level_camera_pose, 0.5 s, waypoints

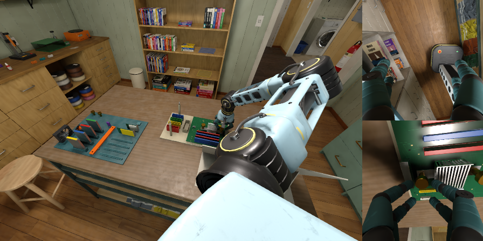R 246 584 565, 8 97 21, -94 0 35, 30, tips 18 -23 131, 19 23 131, -19 21 131, -19 -20 130. L -409 428 -232, 0 100 0, 58 0 82, 112, tips 19 66 131, 19 -66 131, -19 -66 131, -19 66 131. Base. Head -55 44. Camera 660, 0 70 72, 100 0 0
R561646391508597521406500535030t500500500i500500500m500500500r500500500 L398607192500600500558500582112t500500500i500500500m500500500r500500500 B500500500 E500500

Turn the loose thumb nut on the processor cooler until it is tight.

R558646391492598516412500452028i500499500m500501500r500499500
